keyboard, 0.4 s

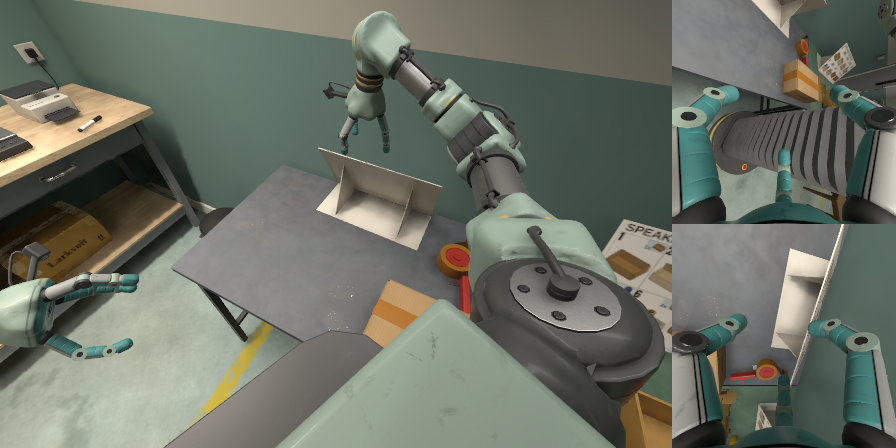R 64 373 632, -5 98 17, 72 -8 69, 95, tips 0 -54 147, 34 20 146, -63 37 151. L -355 426 198, 79 50 35, 46 -87 20, 111, tips 0 64 147, 55 -32 146, -55 -31 147. Base. Head -38 48. Camera 762, 0 75 67, 100 0 0

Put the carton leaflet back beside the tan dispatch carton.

R> d21 f60 w45 i2 q6 l26 x6 middle 6 -4 0 L> s1 x1
